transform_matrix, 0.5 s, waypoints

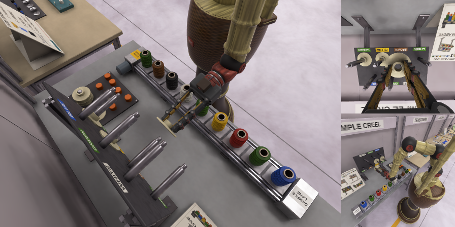R 505 452 270, 92 29 -26, -31 95 -3, 36. Base. Camera 617 723 820, -19 -47 -86, -91 41 -2
matrix: -0.240 -0.307 0.921 0.505 -0.104 0.951 0.290 0.452 -0.965 -0.026 -0.261 0.270; gripper: 0.036
base: 0.000 0.000 0.000

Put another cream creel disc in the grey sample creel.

matrix: -0.200 -0.301 0.933 0.504 -0.063 0.954 0.294 0.470 -0.978 0.000 -0.210 0.278; gripper: 0.022
